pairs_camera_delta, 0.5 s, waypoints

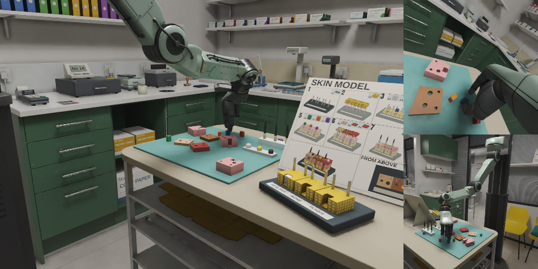R 108 -37 1237, -1 95 32, -16 -31 94, 15, tips 20 32 149, 20 80 150, 8 52 89, -13 49 80. Base. Camera 347, 1 -96 -27

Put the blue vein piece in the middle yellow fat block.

position x=+0 y=+15 z=+4 rotation rx=-0.2 ry=-0.3 rz=-0.1 grip=-12 thumb thumb_x=-1 thumb_y=+7 thumb_z=+0 index index_x=+1 index_y=-12 index_z=+0 middle middle_x=+0 middle_y=+0 middle_z=+0 ring ring_x=+0 ring_y=+0 ring_z=+0 | base forward=+0 left=+0 turn_left=+0.0
